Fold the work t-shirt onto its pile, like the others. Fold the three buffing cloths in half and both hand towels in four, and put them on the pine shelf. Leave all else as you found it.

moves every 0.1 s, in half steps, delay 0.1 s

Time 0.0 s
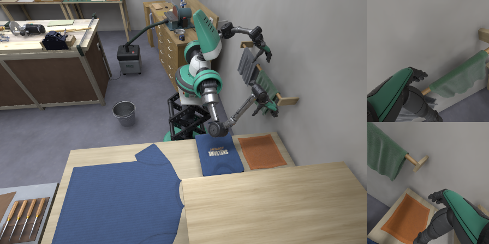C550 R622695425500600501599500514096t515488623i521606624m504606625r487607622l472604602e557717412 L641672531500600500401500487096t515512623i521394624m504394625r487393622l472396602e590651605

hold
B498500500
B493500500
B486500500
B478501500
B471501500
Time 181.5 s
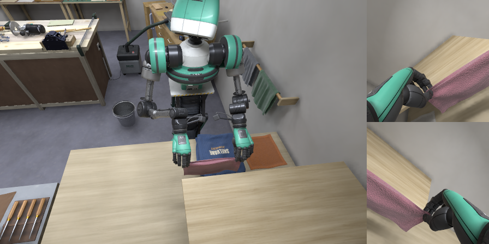C550 R506682338504596471512470405001t515542623i520559626m504557625r488552622l472553610e450689426 L563682345504596471489530595001t517455622i522438626m504439625r488445621l473443609e591691445

B493500500
B492500500
hold
hold
hold
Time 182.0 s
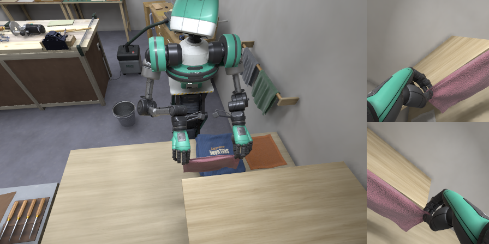C550 R505681342504595470512470405001t515542623i520559626m504557625r488552622l472553610e449689428 L562682349504595470489530595001t517455622i522438626m504439625r488445621l473443609e591691448

hold
hold
hold
hold
hold
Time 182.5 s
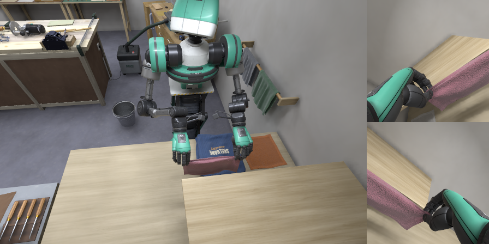C550 R506682340504596471512471405001t515542623i520559626m504557625r488552622l472553610e449689428 L563682347504596471489530595001t517455622i522438626m504439625r488445621l473443609e591691448

hold
hold
R501504487498500501500 L502504489
R503508479497500499500 L503508479497500499500
R504514466494500499500 L502512467493498500500
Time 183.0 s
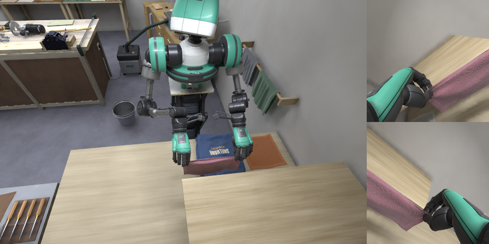C550 R506683339504595470512470405001t515542623i520559626m504557625r488552622l472553610e449689428 L563683346504595471489530595001t517455622i522438626m504439625r488445621l473443609e591690447

R505516456493500500500 L503516457492498498500
R506516451493500500500 L504514452492500498500
R507512448492500498500 L505510449490500499500
R507506448489500498500 L505506449490500499500
R506504451487500499500 L506502451488500500500e507482481
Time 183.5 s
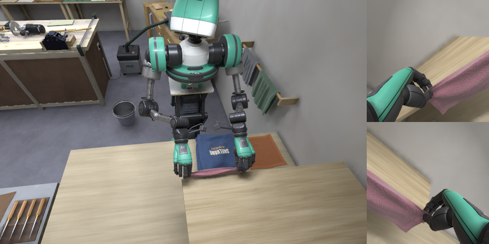C550 R507686326505593464512464408001t515542623i520559626m504557625r488552622l472553610e452687425 L564687333505593464488536592001t517455622i522438626m504439625r488445621l473443609e589689444

R506502451487500499500 L508500450487500499500e517478479
R508502450487500499500 L508500450487500499500e510480479
R507502448487500499500 L508502450487500499500e497484481
R507502448487500499500 L507502448487500499500e491484479
R507502448487500499500e505478478 L505500446487500499500e499478477
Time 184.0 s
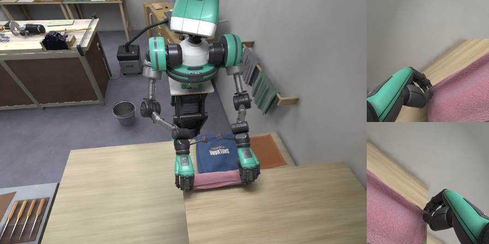C550 R509687312505589454512454412001t515543623i520560626m504557625r488552622l472553610e456684421 L566687319506589454489546588001t517454622i522438626m504438625r488445621l473443609e590684439

R505502449489500498500e499474472 L507500448487500499500e505474475
R504500447489500498500e505474475 L508500450487500499500e498476475
R507502448487500499500e511472476 L508500450487500499500e486478475
R507500448487500499500e511468476 L508498447487500499500
R503500450489500498500e516470477 L508498450487498499500
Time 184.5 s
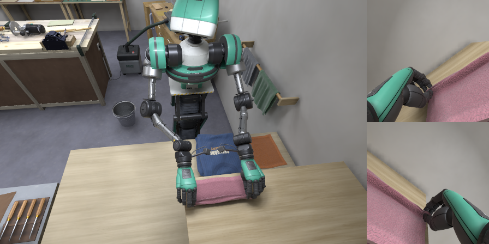C550 R512688297507583445511445417001t515543622i519560626m504557625r488552622l472553610e458677414 L568688305507583445490555583001t517454622i522438626m504438626r488445621l473443609e589677432

R503500460492500498500 L504500459490498499500
R503500472493500500500 L503500472493500500500
R500500486494500499500m501491496 L503498486
L502498496
hold
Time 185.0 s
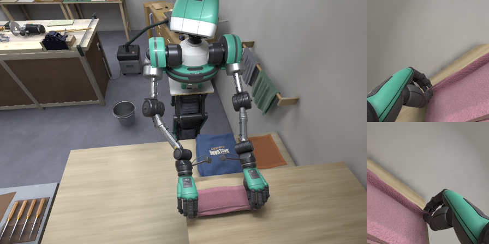C550 R512688289508580440511440421001t515543622i519560626m504558626r488552622l472553610e462671410 L569688296508580441490560579001t517454621i522438626m504438626r488445621l473443609e584672426

hold
R500498500 L500498500
hold
hold
Re499508498 L501498502e504508499
Re498512497 Le504514499
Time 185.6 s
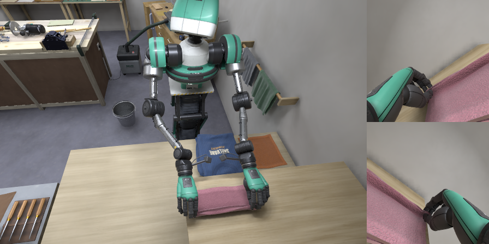C550 R513687289508580440510440421001t515543622i519560626m504558626r488552622l472553610e463672410 L569687296508580440489560579001t517454621i522438626m504438626r488445621l473443609e584672426

Re495516496 Le503518498
Re497516495 L500494500e505518497
Re497520495 Le507520496
R498496501e496522493 Le506524494
Re495524492 Le506526494
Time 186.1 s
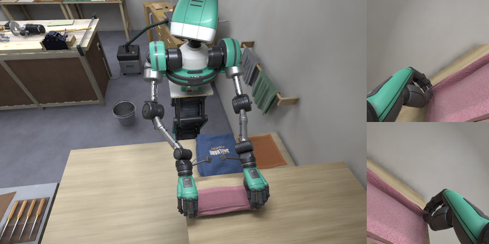C550 R513688289508580440510440421001t515543622i519560626m504558626r488552622l472553610e462676409 L569687296508580440490560579001t517454621i522438626m504438626r488445621l473443609e585676426

Re496526491 Le507528493
Re496528491 L500496500e506530491
Re497530488 Le506530491
Re497530488 Le508532490
R500496500e497530488 Le507532488
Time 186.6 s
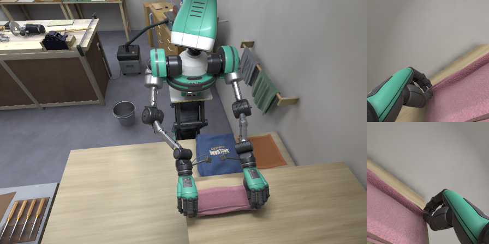C550 R512687289508580440510440421001t515543622i520560626m504558626r488552622l472553610e460684407 L569687296508580440489560579001t517454621i522438626m504438626r488445621l473443609e587684424

Re498530487 L501496502e505532489
Re498530487 Le505532489
Re498530487 Le504532488
Re498530487 Le504532488
Re500530486 L498498501e504530488
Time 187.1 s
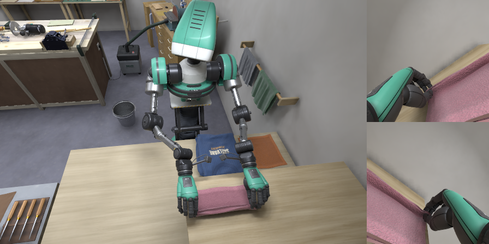C550 R513687289508580440511440421001t515543622i519560626m504558626r488552622l472553610e460692403 L569687296508580440489560579001t517454621i522438626m504438626r488445621l473443609e588693420

Re500528486 Le505530485
Re500528486 Le505530485
Re500528486 Le505530485
Re502528484 Le502530484
R500500500e502528484 L500500500e502530484
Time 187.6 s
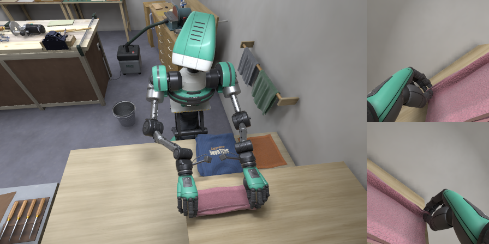C550 R512687289508580440511440421001t515543622i519560626m504558626r488552622l472553610e460700399 L569687296508580440490560579001t517454621i522438626m504438626r488445621l473443609e589701416

Re502526484 Le503528483
R500500500e500522486 Le503524486
Re501520490 Le502520489
R498500501e502516492 L501500502e502516492
Re500514493 Le501514494
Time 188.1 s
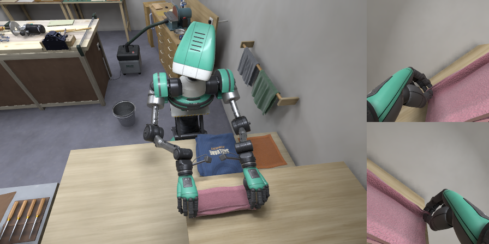C550 R512687289508580440511440421001t515543622i519560626m504558626r488552622l472553610e460707395 L569687296508580440490560579001t517454621i522438626m504438626r488445621l473443609e590708412

L500502500
R500504500e501508494 Le499510496
Re502508496 L500502500
hold
L500498500
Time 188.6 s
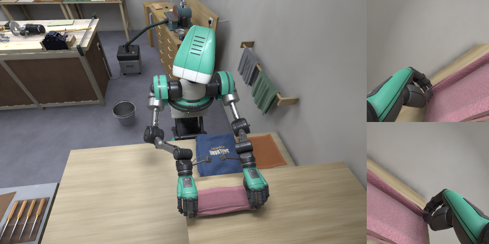C550 R512687289508580440511440421001t515543622i519560626m504558626r488552622l472553610e461710393 L569687296508580440489560579001t517454621i522438626m504438626r488445621l473443609e590710410

hold
hold
R500502500
hold
R501502490 L501502490497500499500
R503502479497500499500e497486495 L503502479e507486496
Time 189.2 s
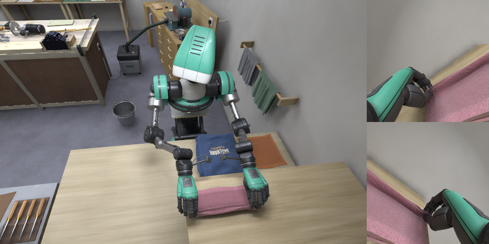C550 R513687289508580440511440421001t515543622i519560626m504558626r488552622l472553610e461709393 L569687296508580440489560579001t517454621i522438626m504438626r488445621l473443609e590710410

R504502466494500499500e497476492 L504502466494500499500e508476495
R505504456492500498500e507476493 L506502458492500498500e497474492
R507502452492500498500 L507502452490500499500
R504504452492500498500 L507504452490500499500
R507502452492500498500 L506502451490500499500
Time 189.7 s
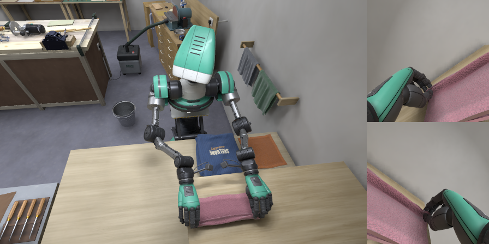C550 R514688279508577436510436424001t515543622i519560626m504558626r488552622l472553610e463703391 L570688286509576436490565576001t517454621i522438626m504438626r488445621l473443609e589704408

R507502452490500499500 L506502451490500499500
R506504451490500499500 L507502452492500498500
R505504453492500498500 L505502453492500498500
R505502463492500498500 L504502462493500500500
R505502475 L502502475493500500500
